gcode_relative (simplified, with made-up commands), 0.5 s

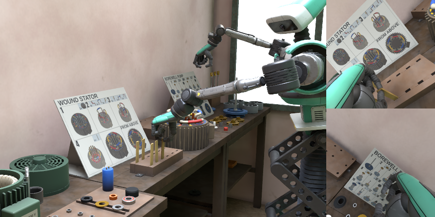R 501 -473 1064, -12 3 -99, 96 -26 -12, 12, tips 18 28 107, 17 67 107, 7 43 74, -10 40 65, -22 39 59. L 565 300 851, 11 -2 -99, -95 28 -11, 0, tips 18 -37 106, 19 -52 107, 7 -43 71, -10 -40 63, -21 -39 56. Base. Camera 260 1711 1250, 21 -96 -18, -98 -21 1

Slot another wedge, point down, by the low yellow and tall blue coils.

T1 G91 G1 X0.0 Y0.0 Z0.0 A0.0 B0.0 C0.0 S12.1
T2 G91 G1 X0.2 Y0.0 Z8.2
T2 M100 (middle) 0.1 -0.6 -4.5
T2 M100 (ring) 0.1 0.1 -2.8
T2 M100 (little) -0.5 -0.4 -2.2
